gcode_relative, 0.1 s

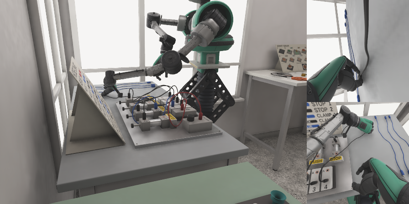R 262 146 131, -30 49 -82, 86 -23 -46, 14, tips 15 27 124, 15 68 126, 7 44 74, -10 40 66, -22 39 59. L 615 86 12, 67 -38 -64, 49 87 -1, 7, tips 14 -32 124, 15 -64 126, 6 -44 74, -10 -40 66, -22 -39 60. Base. Camera 345 1318 365, -2 -95 -31, -100 2 0

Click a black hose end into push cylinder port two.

T1 G91 G1 X0.0 Y0.0 Z0.0 A0.0 B0.0 C0.0 S13.9
T2 G91 G1 X0.0 Y0.0 Z0.0 A0.0 B0.0 C0.0 S0.0
